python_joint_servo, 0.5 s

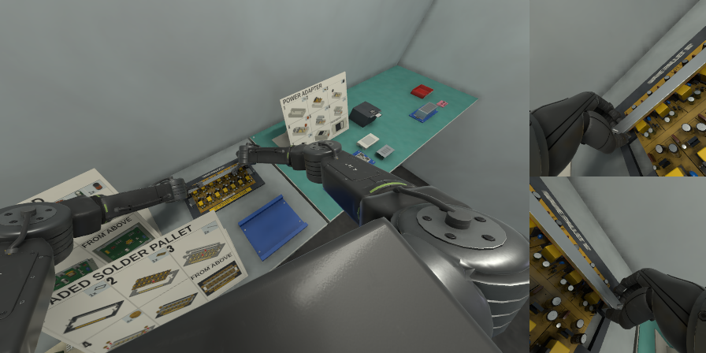R joints 58 19 -91 54 27 -43 52, 648 -159 829, 6 -25 -97, 98 18 2, 12, tips 14 27 104, 20 52 105, 4 52 105, -9 36 47, -18 35 43. L joints 73 21 -122 71 33 -46 103, 595 130 831, 1 0 -100, -98 -17 -1, 12, tips 11 -26 104, 17 -51 105, 3 -51 105, -9 -36 47, -18 -35 43. Torso joints 840. Base. Camera 122 -28 1499, 52 -23 -83, -40 -92 0
right.servo_j([1.016, 0.339, -1.586, 0.937, 0.467, -0.743, 0.907])
right.gripper.move(0.012)
right.move_thumb(0.014, 0.027, 0.104)
right.move_index(0.020, 0.052, 0.105)
right.move_middle(0.004, 0.052, 0.105)
right.move_ring(-0.009, 0.036, 0.047)
right.move_little(-0.018, 0.035, 0.043)
left.servo_j([1.272, 0.361, -2.122, 1.247, 0.575, -0.809, 1.799])
left.gripper.move(0.012)
left.move_thumb(0.011, -0.026, 0.104)
left.move_index(0.017, -0.051, 0.105)
left.move_middle(0.003, -0.051, 0.105)
left.move_ring(-0.009, -0.036, 0.047)
left.move_little(-0.018, -0.035, 0.043)
torso.move(0.840)
base.move(0.000, 0.000, 0.000)

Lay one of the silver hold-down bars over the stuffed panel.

right.servo_j([1.015, 0.340, -1.586, 0.938, 0.466, -0.746, 0.909])
right.gripper.move(0.019)
right.move_thumb(0.014, 0.024, 0.104)
right.move_index(0.020, 0.056, 0.106)
right.move_middle(0.004, 0.056, 0.105)
left.servo_j([1.272, 0.360, -2.121, 1.245, 0.576, -0.811, 1.800])
left.gripper.move(0.018)
left.move_thumb(0.011, -0.023, 0.103)
left.move_index(0.017, -0.054, 0.104)
left.move_middle(0.003, -0.055, 0.105)
left.move_ring(-0.009, -0.035, 0.047)
